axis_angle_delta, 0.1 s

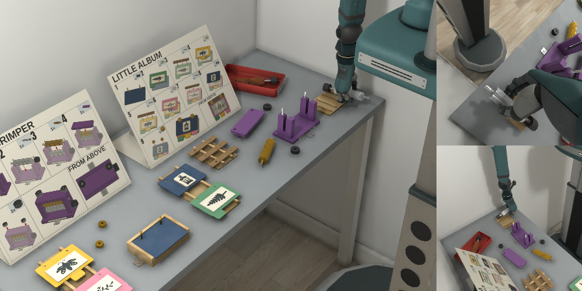R 383 -223 51, 4 -59 -80, -8 80 -59, 22, tips 14 29 124, 25 65 125, 7 67 125. Base. Camera -638 1428 1280, 56 -56 -61, -72 -70 -1

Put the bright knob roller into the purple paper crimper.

position: 0.7 1.5 2.8; rotation: -0.07 -0.07 -1.00 5.0; gripper: 0.8; thumb: 0.4 2.6 -1.0; index: -0.2 -1.4 -0.4; middle: -0.1 -1.3 -0.5
base: 0.0 0.0 0.0
